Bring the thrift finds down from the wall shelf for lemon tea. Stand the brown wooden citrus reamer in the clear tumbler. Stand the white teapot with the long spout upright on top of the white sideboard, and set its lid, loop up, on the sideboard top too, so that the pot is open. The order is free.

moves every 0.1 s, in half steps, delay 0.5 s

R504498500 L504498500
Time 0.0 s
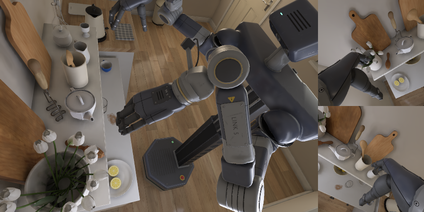C555 R495599397500600500403500477096t515488623i521606624m504606625r487607622l472604602e539605453 L513598305500600500597500523096t515512623i521394624m504394625r487393622l472396602e574597263

hold
Ri501500500r500489501l500498501
Ri502500500m501500500r500458494l502476507
Ri502500500m502500500r502437467l506446496
Rm502500500r503451448l507440468
Rl505463455
Rl501490466
Rl500500486
Rt500501500i500498501m500499500r500500495l500501494
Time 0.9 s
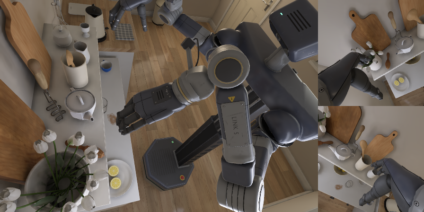C555 R495599397500600500403500477096t515488623i523605624m505606625r488561612l474575609e539605453 L513598305500600500597500523096t515512623i521394624m504394625r487393622l472396602e574597263

R500504492500498502500t500509501i500488501m500491500e500498500 L508500494
R495512482502496504500t500511501i500486501m500488500e504492504 L516502484500500502500
R489522464504494506500t500514501i501489500m500488500e500494498 L527504471500500506500
R482532445506490508500t500512500i501490500m500488500e496492490 L539506457498500508500
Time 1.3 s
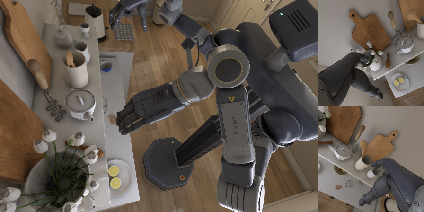C555 R495599397500600500403500477096t515488623i523606624m506606625r490540571l478538563e539605453 L513598305500600500597500523096t515512623i521394624m504394625r487393622l472396602e574597263

R474542427508486510500t500512500i500489500m500488500e489496478 L552508441498500508500
R466550417510484512500t500513500i500489500m500488500e477508461 L560510430498500508500
R462556413510484514500t500512500i500489500m500488500e471520453 L564510422498500510500e570538446
R458558415510484514500t500510500i500488500m500488500e471522449 L566510422498500512500e586536446
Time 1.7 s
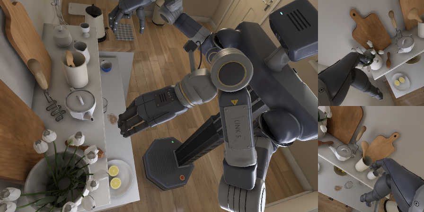C555 R493602393498600502403498475078t515500624i523591626m506595625r490540566l479539560e539603453 L515598302498600500597502523096t515512623i521394624m504394625r487393622l472396602e576599260

R456558419510482514500t500509500i500492500m500488500e472532443 L568510424498500512500e610524447
R454556421510482514500t500508500i500494500m500495500e474536439 L568510426498500510500e629514454
R452556423510482514500t500503500m500496500e478532439 L568510428498500510500e639514466
R446556426510484516500m500499500e482526441 L568510428498500510500e623530481
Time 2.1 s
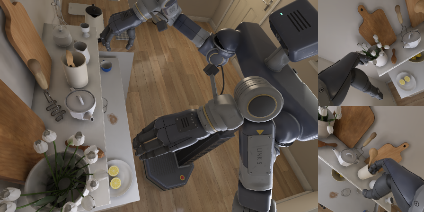C555 R485613376489599508407492463048t515515624i524578626m506579625r490540566l479539560e535605446 L527601287491600498597509523096t515512623i521394624m504394625r487393622l472396602e589607248

R448552435508484514500t500504499i500496499m500496499r500501499l500500499 L560510434498500510500e586546492
R452548443508486512500t500501500i500499500m500499500r500501500 L550508443498500508500e558548500
R459536459506490510500t500501500 L537506459498500506500e540536503
R471524475504492508500l501500500 L525504475498500504500
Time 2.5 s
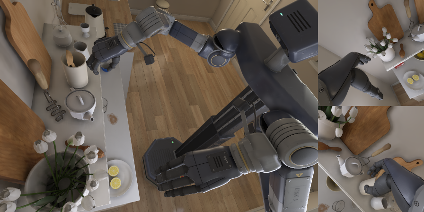C555 R474625358478597514414487450029t515525625i524568626m506569625r490540566l479539560e530611433 L541603270482598496596518522096t515512623i521394624m504394625r487393622l472396602e617611238

R484512490 L516500488
hold
hold
hold
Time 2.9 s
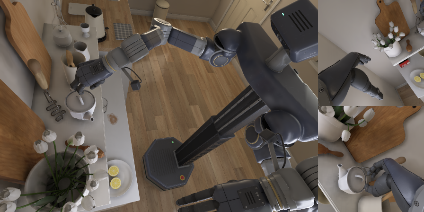C555 R463635344468593517421484441026t515526624i524567626m506567625r490541566l478539559e528614422 L552605257476597495594525522096t515512623i521394624m504394625r487393622l472396602e632621238

hold
R502500502
hold
R504500504 L504498506
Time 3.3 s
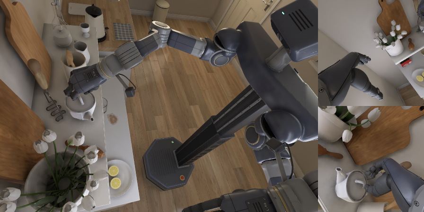C555 R461637343466592517422483439026t515526624i524567626m506567625r490541566l479539559e528615421 L554605255475597494594526522096t515512623i521394624m504394625r487393622l472396602e634623238

R504498506
hold
hold
hold
R502506504
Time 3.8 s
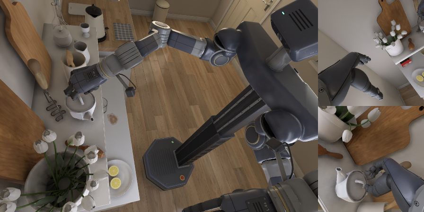C555 R461637343466592517422483439026t515526624i524567626m506567625r490541566l479539559e528615421 L554605254475597494594526522096t515512623i521394624m504394625r487393622l472396602e634623238

R500514504
R498524506
R496530508
R496530508 L502498504
